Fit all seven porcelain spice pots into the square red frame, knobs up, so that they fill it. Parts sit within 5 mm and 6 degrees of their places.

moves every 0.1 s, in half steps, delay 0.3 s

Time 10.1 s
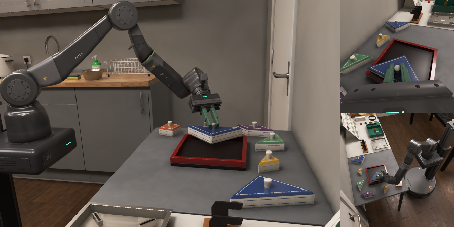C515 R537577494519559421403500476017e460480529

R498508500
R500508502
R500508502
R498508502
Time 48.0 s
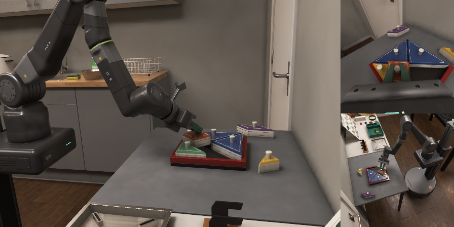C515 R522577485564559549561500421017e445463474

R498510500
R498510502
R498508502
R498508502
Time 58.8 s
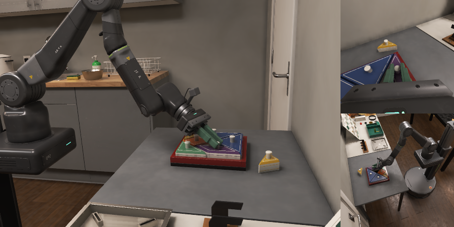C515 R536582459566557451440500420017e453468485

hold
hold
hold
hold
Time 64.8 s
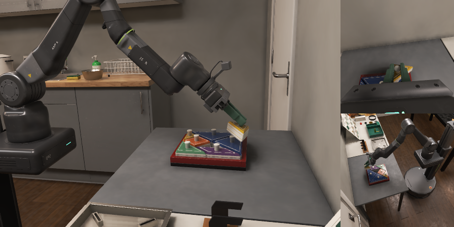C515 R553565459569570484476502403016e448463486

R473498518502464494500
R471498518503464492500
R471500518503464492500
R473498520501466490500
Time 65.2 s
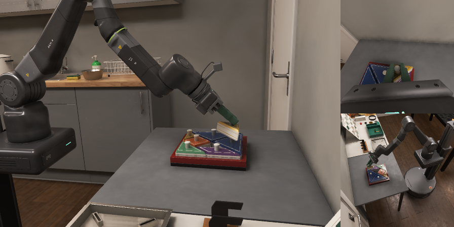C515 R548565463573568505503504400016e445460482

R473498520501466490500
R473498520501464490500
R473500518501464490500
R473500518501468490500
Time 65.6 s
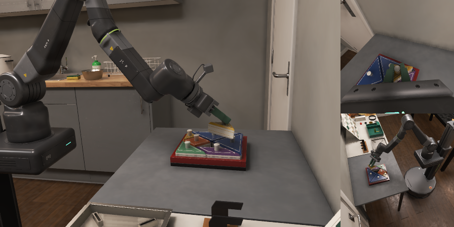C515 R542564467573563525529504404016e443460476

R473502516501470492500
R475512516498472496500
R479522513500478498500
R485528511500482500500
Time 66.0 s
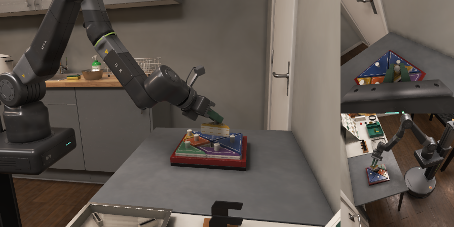C515 R536565471569558543552501415016e442462471

R490528507500486500500
R494524504500492500500
R496516502500496500500
hold
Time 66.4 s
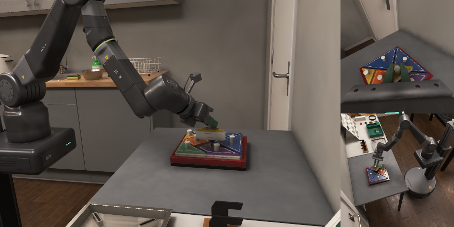C515 R533570473562558554566500425016e444465466

hold
R498498502
hold
hold
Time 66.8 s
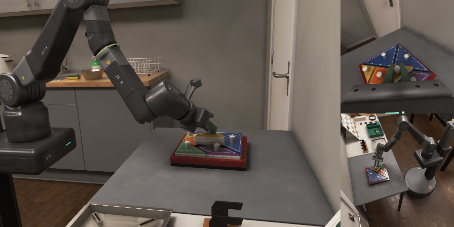C515 R532573473560558555568500426016e446468465

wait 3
R500498502
hold
R498498502
hold
R498498502
R498502502500498500500
R498506504500496498500
R498508502
R500510502
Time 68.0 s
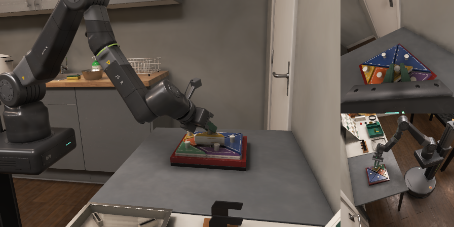C515 R532573474560558556568500426016e446468465

R498510502
R498510502
R498510502
R498510502
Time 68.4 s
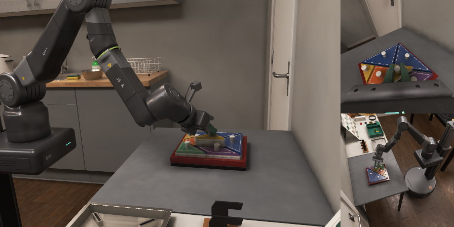C515 R532575474560557557569500428016e447470464

R498508500
R498508500
R498510502
R498510502
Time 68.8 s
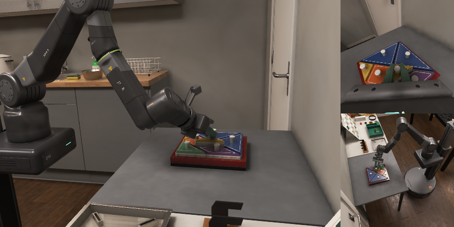C515 R532578474560557557569500428016e448472464

R498510502
R498510500
R498508500
R498506500
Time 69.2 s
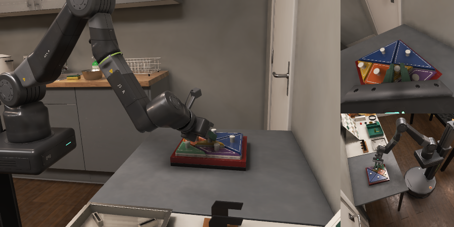C515 R532581474560557557569500428016e449473463

R498504502498500500524
R498502502
R498500502500500500500
hold
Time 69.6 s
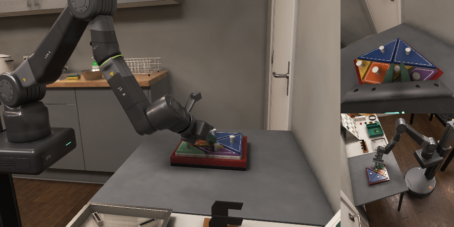C515 R532583474560557556569500428016e450475463

hold
hold
hold
hold
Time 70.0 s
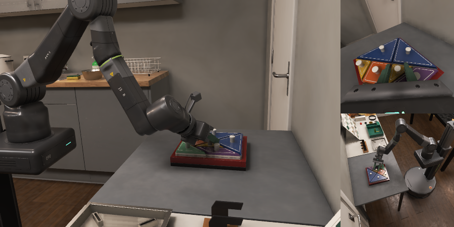C515 R532583474560557556569500428040e451475463

R498488500
R496476500
R492458495
R487444491500500500540
R479430483500500500540
R472422474500500500540
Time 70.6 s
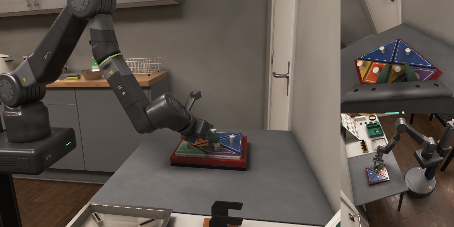C515 R532582474559557556569500428040e449473463

R464422468500500500540
R462430468500500500540
R466442472500500500536
R471456476
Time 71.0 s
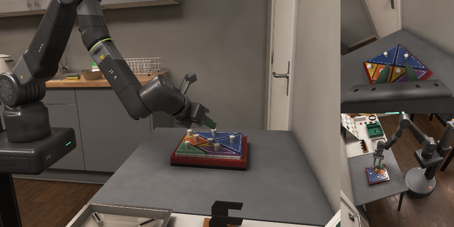C515 R528567470560557556569499427053e441464463

R479472483
R487482491
R494492498
hold
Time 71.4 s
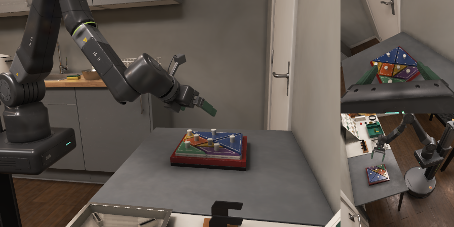C515 R521555464560557556569499427110e431456462

hold
hold
hold
hold
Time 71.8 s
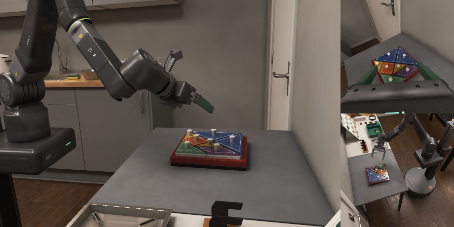C515 R519552462560557556569500427110e429455462

hold
hold
hold
hold
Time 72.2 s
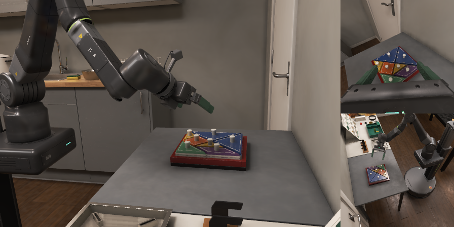C515 R519552462560557556569500427110e429455462

hold
hold
hold
hold
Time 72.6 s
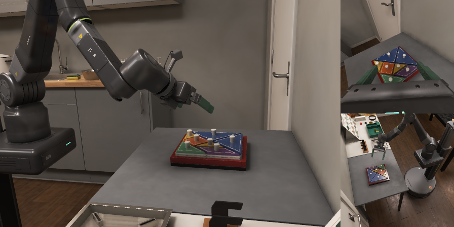C515 R519552462560557556569500427110e429455462

done
